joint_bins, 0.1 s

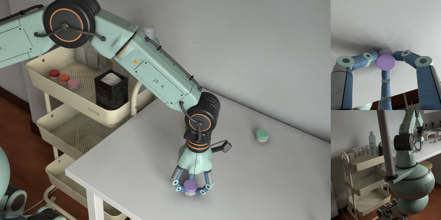R joints 66 53 71 12 53 82, 217 -574 24, 0 1 -100, -91 -42 0, 34, tips 0 -26 146, 22 12 146, -21 12 146. Torso joints 195. Base. Camera -433 -831 821, 69 37 -62, 52 -85 6

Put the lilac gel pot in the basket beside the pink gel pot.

128 128 128 128 128 128 35 128 128 128 128 128 128 128 128 128 128 128 128 128
